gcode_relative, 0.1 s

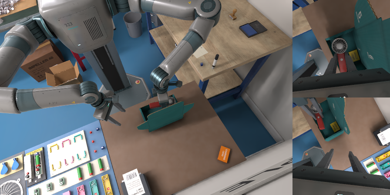R 557 -3 184, 11 21 -97, 80 -60 -4, 64. L 539 235 103, 0 1 -100, 98 -22 0, 30. Base. Camera 945 93 999, -47 7 -88, 36 92 -12

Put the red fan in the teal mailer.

T1 G91 G1 X0.4 Y0.2 Z0.1 A0.0 B0.0 C0.0 S62.1
T2 G91 G1 X1.8 Y-0.5 Z-21.1 A0.0 B0.0 C0.0 S27.1
